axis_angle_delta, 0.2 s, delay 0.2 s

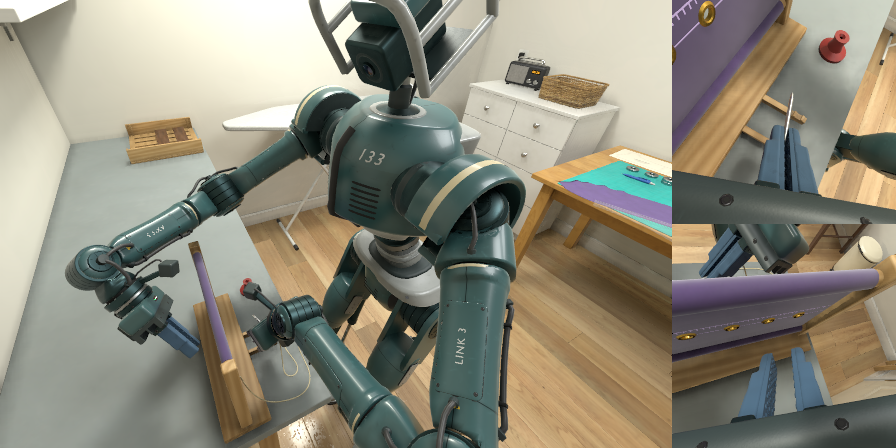R 472 46 152, -46 47 -75, 11 87 48, 17. L 327 16 76, 16 -59 -79, -95 -30 4, 3. Base. Camera 413 451 685, -40 -69 -60, -87 48 3

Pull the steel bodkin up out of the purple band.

right position: -0.3 1.4 -1.0
left position: 0.9 2.1 2.3; rotation: 0.09 0.11 0.99 18.8; gripper: 0.0
base: 0.0 0.0 0.0
